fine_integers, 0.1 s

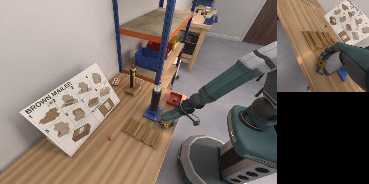R 498 171 795, 0 0 -100, 94 33 0, 26, tips 15 24 124, 24 65 125, 6 66 125. Base. Camera 526 598 1440, 24 -68 -70, -93 -36 3
49814,17116,79483,-18188,-25605,-65,2631,1521,2419,12404,2394,6515,12533,643,6585,12513,0,0,0

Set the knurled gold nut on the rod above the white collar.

49830,17118,79468,-18194,-25606,-60,783,1521,2819,12404,2394,6015,12533,643,6085,12513,8,0,1
